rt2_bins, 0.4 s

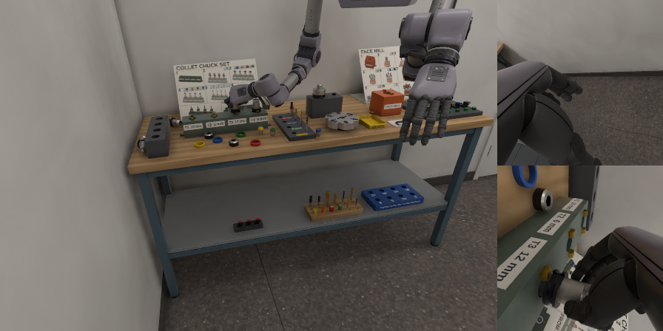R 260 -491 945, -54 -66 -53, 77 -64 1, 25, tips 15 27 124, 22 66 125, 5 67 126, -12 43 55, -28 40 51. L 569 255 1085, 0 0 -100, -100 0 0, 96, tips 15 12 123, 26 -105 124, 5 -106 125, -16 -106 122, -40 -102 103. Base. Camera 1280 311 1357, -70 -51 -49, -57 82 -5

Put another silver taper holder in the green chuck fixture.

0 128 128 121 128 128 128 228 128 128 128 128 128 128 128 128 128 128 128 128 128 128 128 128 128 128 128 128 128 0 128 128 128 128 128 128 128 128 128 128 128 128 128 128 128 128 128 128
